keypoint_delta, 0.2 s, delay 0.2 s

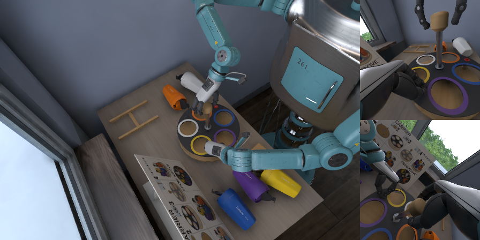R 15 796 569, 0 100 0, -84 1 -55, 52, tips 15 13 124, 21 80 125, 4 80 125. L 44 934 466, 13 87 48, 96 1 -27, 0, tips 14 -38 124, 21 -48 125, 5 -47 123. Base. Camera 1015, -10 83 54, 99 12 0

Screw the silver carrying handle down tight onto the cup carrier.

R500500501464501534537501466t500500500i500500500m500500500 L501504499501501500501501500t500496499i500499500m499498501 B500500500
